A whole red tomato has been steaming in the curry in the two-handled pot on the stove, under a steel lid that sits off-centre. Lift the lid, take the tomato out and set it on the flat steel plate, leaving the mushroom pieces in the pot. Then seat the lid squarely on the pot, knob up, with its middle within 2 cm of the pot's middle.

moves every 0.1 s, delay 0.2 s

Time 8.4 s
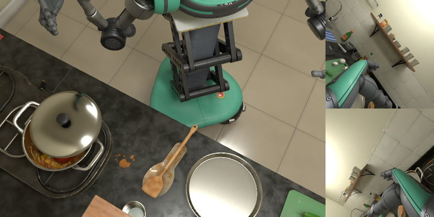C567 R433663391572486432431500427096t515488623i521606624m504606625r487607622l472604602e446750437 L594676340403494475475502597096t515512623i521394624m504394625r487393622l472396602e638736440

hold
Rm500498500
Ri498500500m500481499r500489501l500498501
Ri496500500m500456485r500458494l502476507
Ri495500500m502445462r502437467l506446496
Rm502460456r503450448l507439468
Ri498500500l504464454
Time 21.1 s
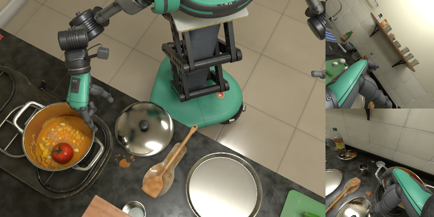C567 R447712339543588480457500410057t515498624i515595625m506544574r490540566l479539560e426730431 L594676340403494475475502597096t515512623i521394624m504394625r487393622l472396602e638736440

R452505478500516501500
R454507478500514501500
R457507480500511501500
R465506484499508501500
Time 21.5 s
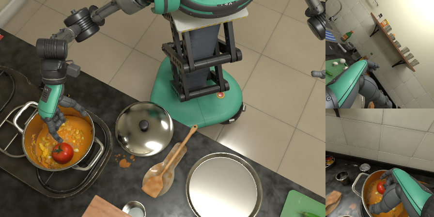C567 R426712329537588471437501422057t515498624i515595625m506544574r490540566l479539560e423725428 L594676340403494475475502597096t515512623i521394624m504394625r487393622l472396602e638736440

R476504489499505501500
R486503494500503501500
hold
R499501499
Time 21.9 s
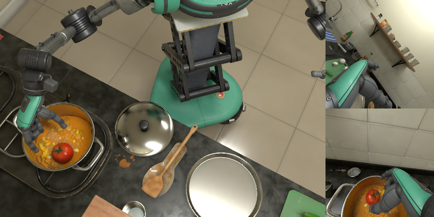C567 R413714323534588467430500429057t515498624i515595625m506544574r490540566l479539560e422722425 L594676339403494475475502597096t515512623i521394624m504394625r487393622l472396602e638736440

hold
hold
hold
hold
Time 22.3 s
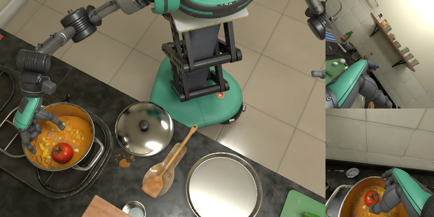C567 R412715322533589467429500430057t515498624i515595625m506544574r490540566l479539560e422721425 L594676340403494475475502597096t515512623i521394624m504394625r487393622l472396602e638736440

R501500500
hold
hold
hold
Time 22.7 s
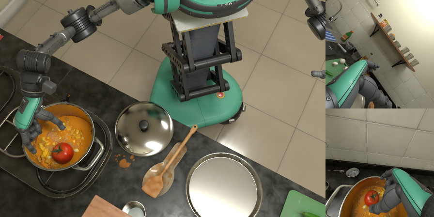C567 R412715322533589467429500430057t515498624i515595625m506544574r490540566l479539560e422722425 L594676340403494475475502597096t515512623i521394624m504394625r487393622l472396602e638736440

R502507500
R504516498
R505526497
R505533496e506513510
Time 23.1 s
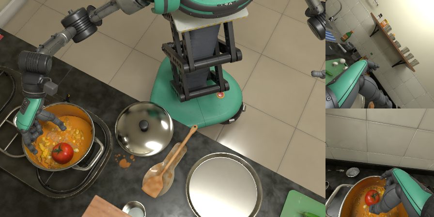C567 R413717322533589467429500429057t515498624i515595625m506544574r490540566l479539560e422722425 L594676340403494475475502597096t515512623i521394624m504394625r487393622l472396602e638736440

R505536497e506513511
R504534498t500504500i500497500e507513510
R503528498t500506500i500495500e506511507
R501520498t500506500i500495500e504507505
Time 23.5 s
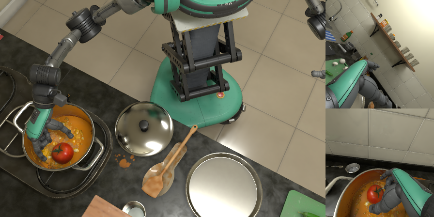C567 R415729321533589467429500430057t515498624i515595625m506544574r490540566l479539560e424727429 L594676339403494475475502597096t515512623i521394624m504394625r487393622l472396602e638736440

R501515499t500506500i500495500
R501510500t500506500i500495500
R500505500t500506500i500495500
R500501500t500505500i500495500
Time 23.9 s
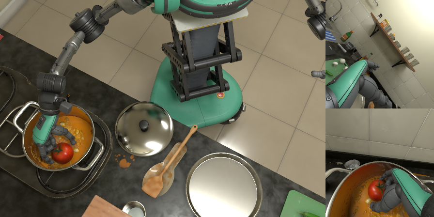C567 R416739320533589467429500429046t515505624i515589625m506544574r490540566l479539560e426731431 L594676339403494475475502597096t515512623i521394624m504394625r487393622l472396602e638736440

Rt500505500i500495500
Rt500502500i500498500
Rt500506500i500494500m500500499r500501498l500500498
Rt501509500i501491500m500500497r500500497
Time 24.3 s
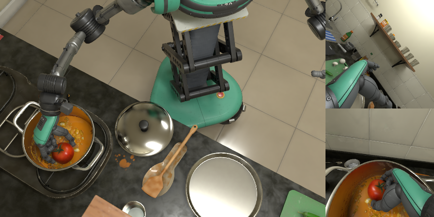C567 R416740320533589467429500429040t515510624i515585625m506544574r490540566l479539560e427731432 L594676340403494475475502597096t515512623i521394624m504394625r487393622l472396602e638736440

Rr500500497l501500497
Rt501509500i501491500m500500497r500500497
Rm500500497r500500497l501501497
Rm500500497r500500497
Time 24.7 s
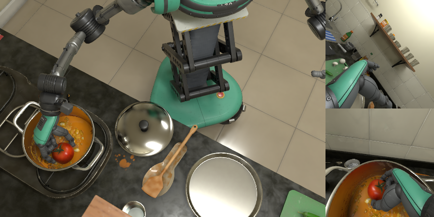C567 R416740320533589467429500429038t515511624i515584625m506544571r490540564l479539558e427731432 L594676339403494475475502597096t515512623i521394624m504394625r487393622l472396602e638736440

Rm500500497r500500497l500500498
Rm500500497r500500497l500500498
R500499500
R500493500m500500497r499501498l500501498
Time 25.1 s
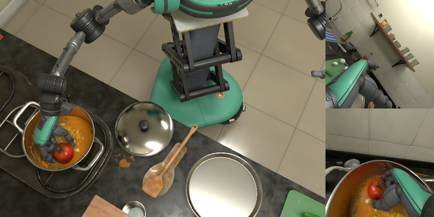C567 R416740320533589467429500429038t515511625i516583626m506544567r491540560l479540554e427731432 L594676339403494475475502597096t515512623i521394624m504394625r487393622l472396602e638736440

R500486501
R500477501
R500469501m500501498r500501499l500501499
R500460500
